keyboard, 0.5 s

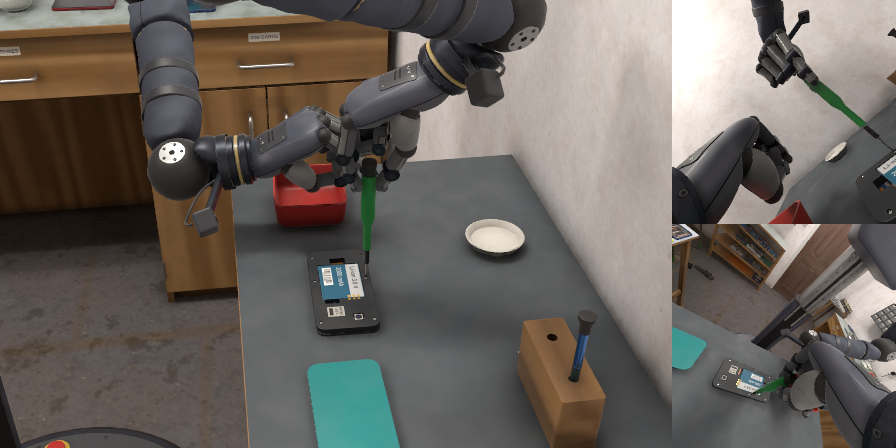R 35 472 786, -7 99 8, -99 -7 9, 0, tips 10 39 124, 15 62 125, 7 45 62, -10 43 56, -22 42 51. L 34 528 902, 86 49 16, -51 86 8, 0, tips 21 -44 81, 17 -48 124, 6 -44 74, -10 -40 66, -23 -38 60. Base. Camera 1489, 0 56 83, 100 1 0

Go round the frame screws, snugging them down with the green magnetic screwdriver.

R> e3
